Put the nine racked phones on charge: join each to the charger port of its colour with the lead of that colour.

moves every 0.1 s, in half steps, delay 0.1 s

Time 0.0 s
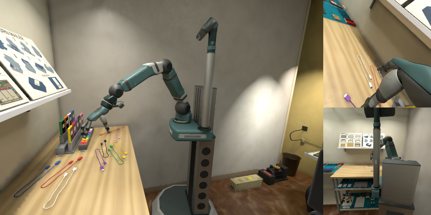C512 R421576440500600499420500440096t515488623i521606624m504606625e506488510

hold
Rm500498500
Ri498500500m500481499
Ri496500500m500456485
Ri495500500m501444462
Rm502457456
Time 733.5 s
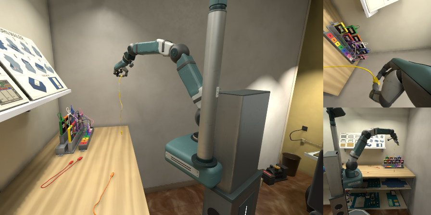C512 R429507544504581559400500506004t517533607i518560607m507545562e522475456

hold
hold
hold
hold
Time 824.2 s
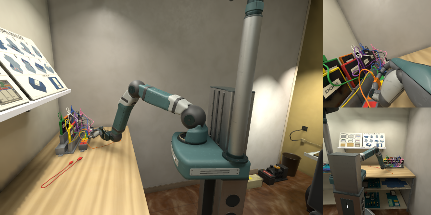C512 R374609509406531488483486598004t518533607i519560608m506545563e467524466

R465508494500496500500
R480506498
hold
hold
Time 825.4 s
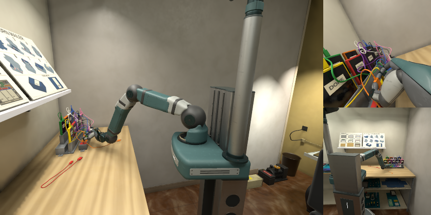C512 R368610508406531486481486597004t518533607i519560608m506545563e465527465

hold
hold
hold
hold
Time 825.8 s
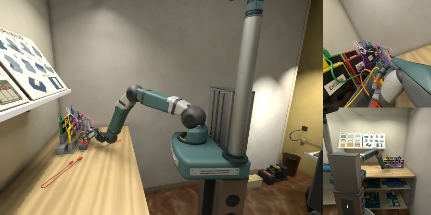C512 R368610508406531486481486597004t518533607i519560608m506545563e465527465

hold
hold
hold
hold
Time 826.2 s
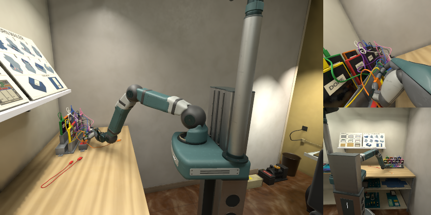C512 R368610508406531486481486597004t518533607i519560608m506545563e465527465

hold
Rt500510494
hold
hold
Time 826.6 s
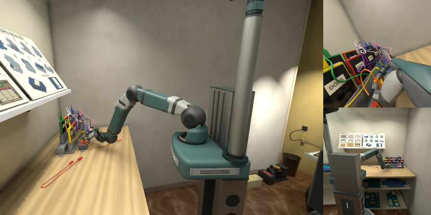C512 R368610508406531486481486597004t518533607i519560608m506545563e465527465

hold
hold
hold
hold
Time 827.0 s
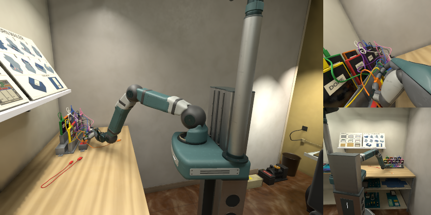C512 R368610508406531486481486597004t517534606i519560608m506545563e465527465

hold
hold
hold
hold
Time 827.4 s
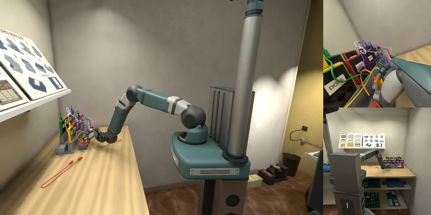C512 R368610508406531486481486597004t517534606i519560608m506545563e465527465

hold
hold
Rt502509496i501491495
hold
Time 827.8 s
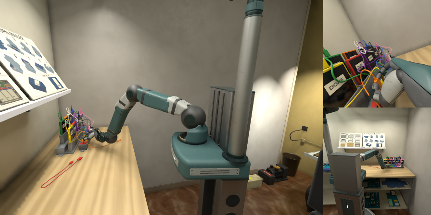C512 R368610508406531486481486597004t517534606i519560608m506545563e465527465

hold
hold
hold
hold
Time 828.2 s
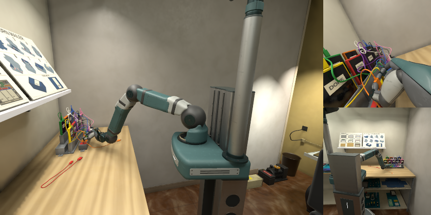C512 R368610508406531486481486597004t518533607i518560608m506545563e465527465

hold
hold
hold
hold
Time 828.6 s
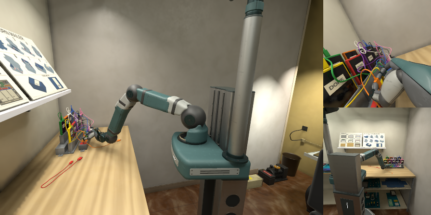C512 R368610508406531486481486597004t518533607i518560608m506545563e465527465

hold
hold
hold
hold
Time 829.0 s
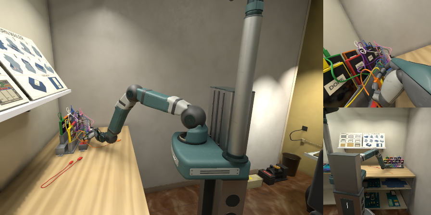C512 R368610508406531486481486597004t518533607i518560608m506545563e465527465

hold
hold
hold
R500502500493502504500
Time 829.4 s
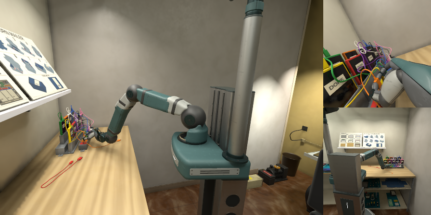C512 R368610508406531486481486597004t518533607i518560608m506545563e465527465

R501504497487502511500t501512494i502489494
R501504497
Rt501513493i502488493
R501502502
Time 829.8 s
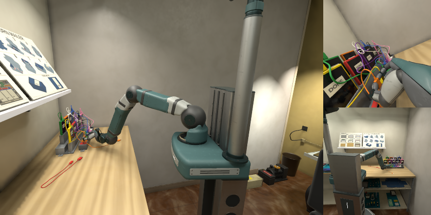C512 R368611508405526485482491598004t518533607i518560608m506545563e465528465

R500506500
R500508500
R500506500
R500506500
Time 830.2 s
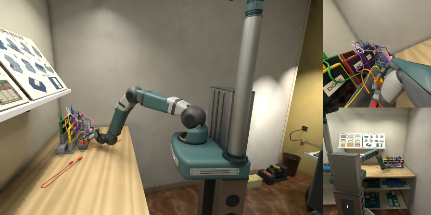C512 R368612508405526485482491598004t518533607i518560608m506545563e465529466

R500510500
R500512500
R499514498
R501514497497500499500
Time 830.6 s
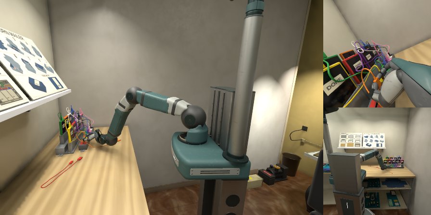C512 R368612508404525485483491598004t519533607i518560608m506545563e465530466

hold
R500506500
R499504503
R496504501
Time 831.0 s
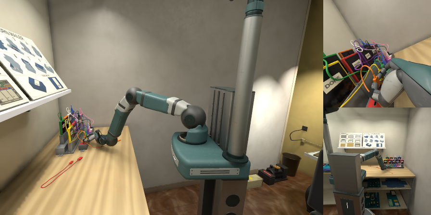C512 R368614508405526485483492598004t519533607i518560608m506545563e465531466

R496504499
R497504499
hold
hold
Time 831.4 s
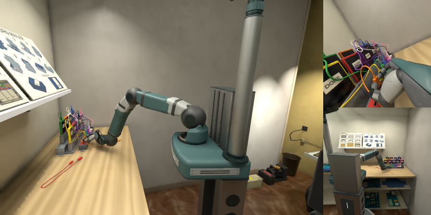C512 R368614508404526485483492598004t519533607i518560607m506545563e465531466

hold
hold
hold
hold
